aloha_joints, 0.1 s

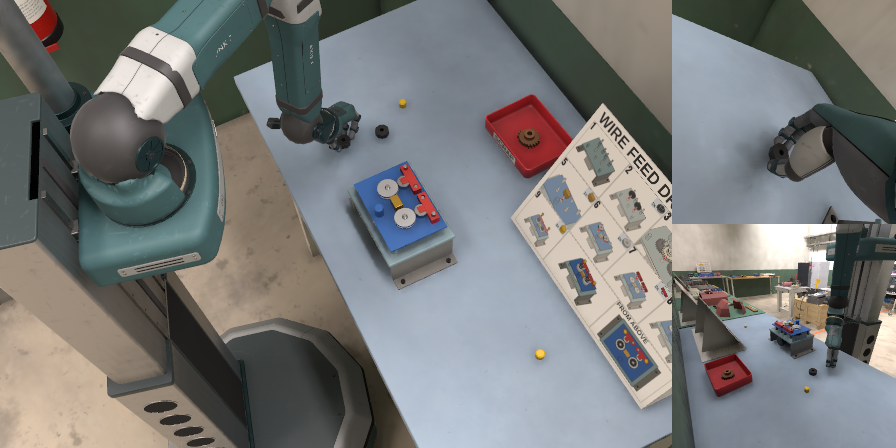R joints -46 81 109 -48 0, 349 327 878, 1 2 -100, 69 72 2, 23, tips 15 29 124, 24 65 126, 6 67 125. Torso joints 937. Base. Camera 315 -617 2138, -1 51 -86, 98 -18 -12
[-0.811, 1.406, 1.906, -0.837, 0.000, 0.24, 0.015, 0.029, 0.124, 0.024, 0.065, 0.126, 0.006, 0.067, 0.125, 0.937, 0.000, 0.000, 0.000]

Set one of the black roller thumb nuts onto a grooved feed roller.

[-0.781, 1.298, 2.021, -0.844, -0.003, 0.09, 0.016, 0.038, 0.122, 0.023, 0.061, 0.124, 0.006, 0.062, 0.123, 0.937, 0.000, 0.000, 0.000]
